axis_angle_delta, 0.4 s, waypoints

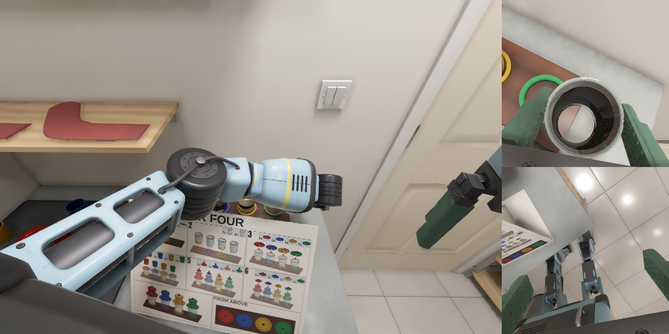R 300 -198 414, 0 0 -100, -14 -99 0, 110. L 625 6 113, 58 34 -74, 50 -87 0, 66. Base. Head 15 40. Camera 134 22 621, 74 20 -64, 26 -97 0

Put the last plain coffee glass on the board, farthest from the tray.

right position: 0.0 0.0 0.0
left position: 0.1 4.9 -0.3; rotation: 0.26 0.00 0.96 0.2; gripper: 5.6
base: 0.0 -0.1 0.0
head: -0.2 0.0
